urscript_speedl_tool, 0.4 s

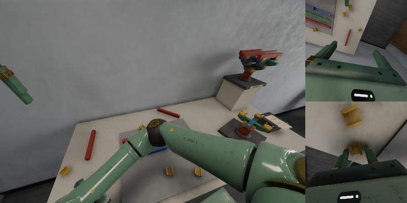R -197 578 39, 1 100 1, 58 -1 81, 48. L -389 160 193, 0 100 0, -92 0 -39, 110. Base. Head -23 38. Camera 600, 0 62 79, 100 0 0

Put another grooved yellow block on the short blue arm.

speedl(in_tool([-0.001, -0.001, 0.013, 0.00, 0.00, 0.00]), a=5) # right
rq_move(143) # right
speedl(in_tool([0.000, 0.000, 0.000, 0.00, 0.00, 0.00]), a=5) # left
rq_move(0) # left
set_base([0.000, 0.000, 0.000])
set_head([0.00, 0.00])
